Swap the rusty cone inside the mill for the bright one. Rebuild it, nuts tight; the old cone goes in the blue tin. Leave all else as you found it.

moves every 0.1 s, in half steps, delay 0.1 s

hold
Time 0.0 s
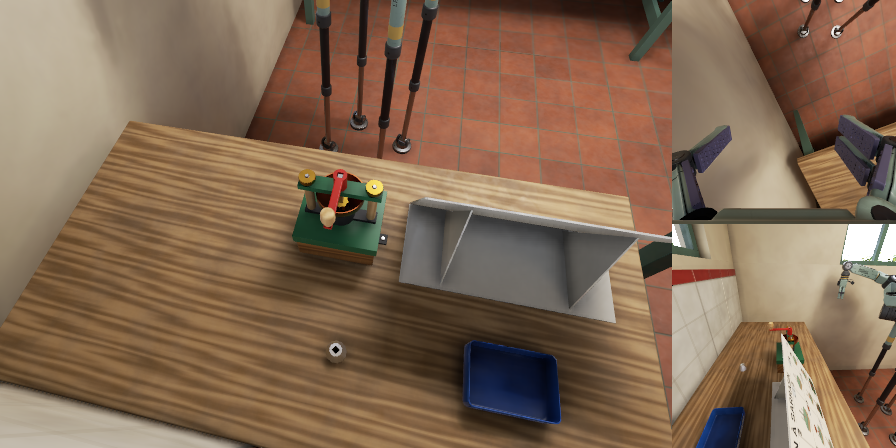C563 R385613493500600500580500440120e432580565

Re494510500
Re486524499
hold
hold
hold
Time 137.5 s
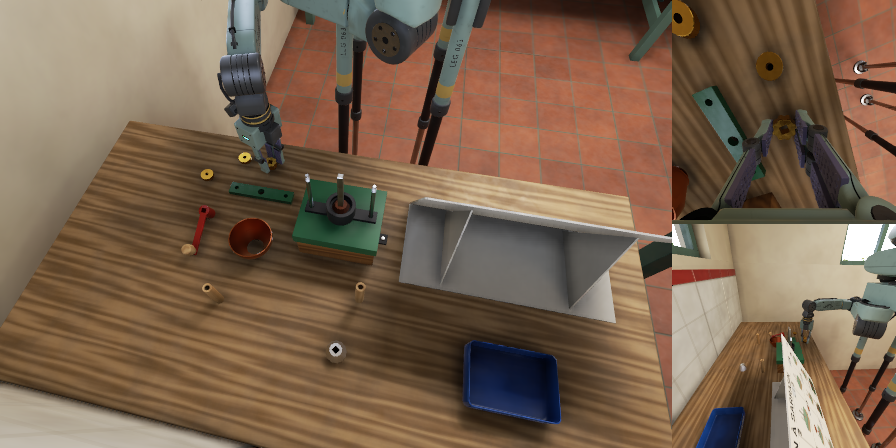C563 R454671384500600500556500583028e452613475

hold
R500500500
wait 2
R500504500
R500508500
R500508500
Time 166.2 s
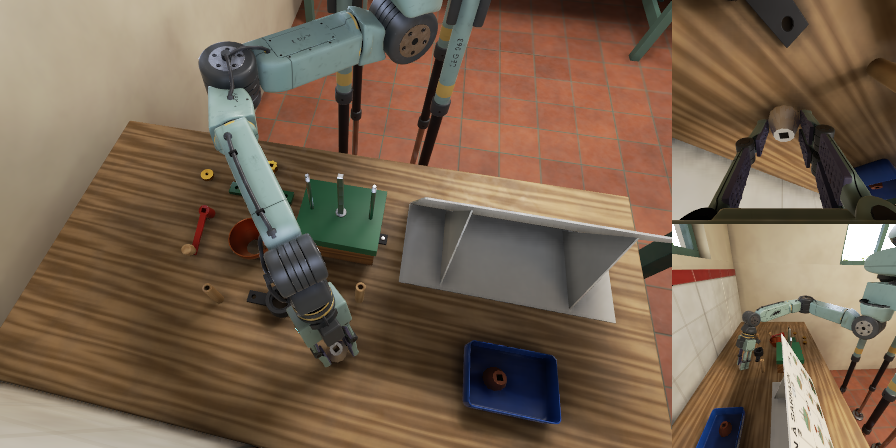C563 R493670276520593470584500555039e449611380

hold
R500498500
hold
hold
R501490502500504500500
R500478506500510500500
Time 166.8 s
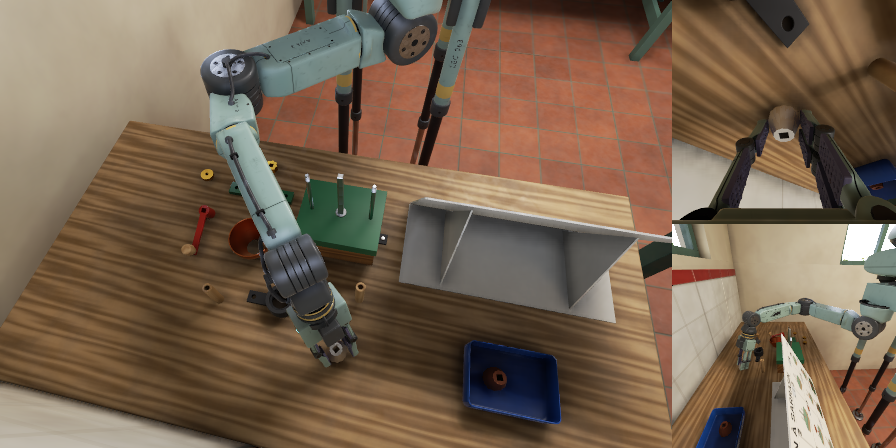C563 R493669276520593469584500554039e449611380

R500458522500516500500
R501438539500524500500
R502426556500528500500
R503424564500530500500
R503424570502530499500e488438555
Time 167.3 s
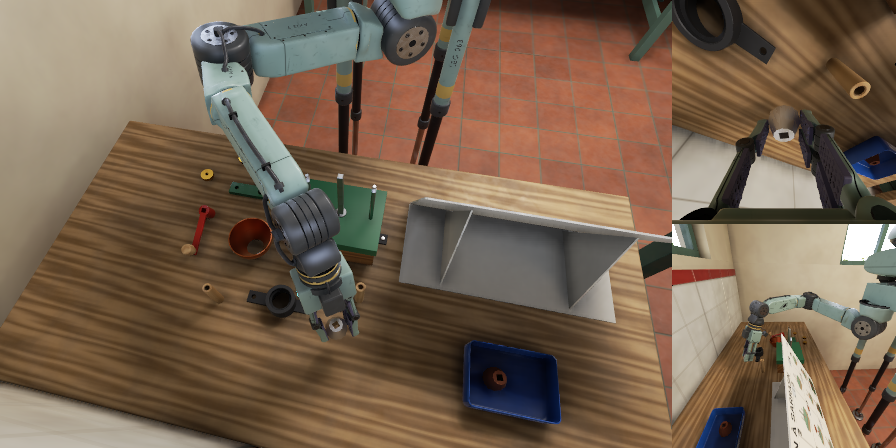C563 R494653288511593465595501533039e445600390

R504426572502528499500e493438555
R503426575502528499500e496442558
R503430575502528499500e499448559
R504428576502528499500e501448560
R504430578502528499500e498472553
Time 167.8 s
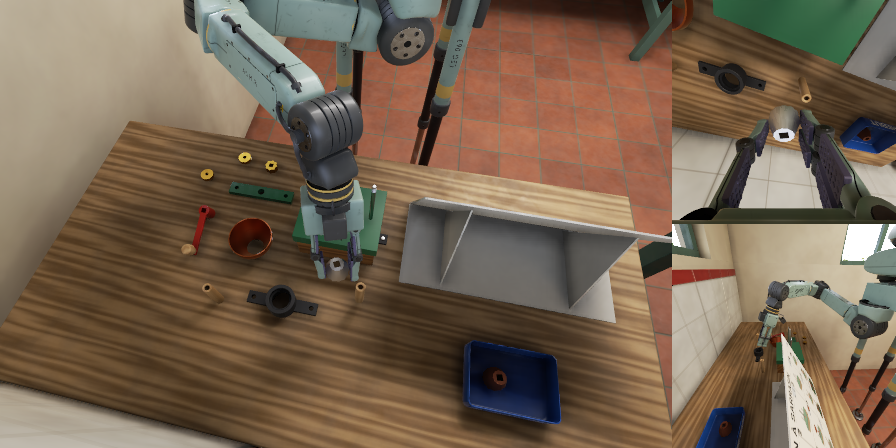C563 R495633308502593463600500506039e444584406

R503432581502530499500e497486549
R503436581502528499500e498484548
R503440581502528499500e496496538
R504444578502530499500
R502460568502528499500
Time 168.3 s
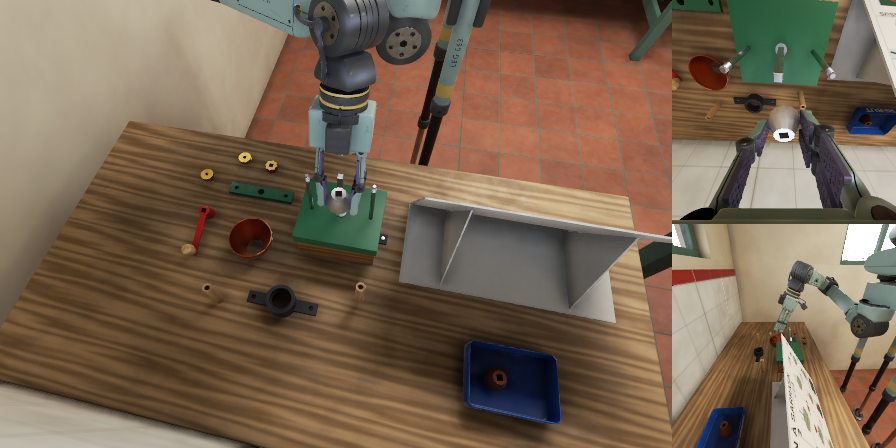C563 R496616331492593464598500479039e444581419

R502474558502524499500
R502494540502520499500
R500512522502514499500
R501520508502508499500
R501516502
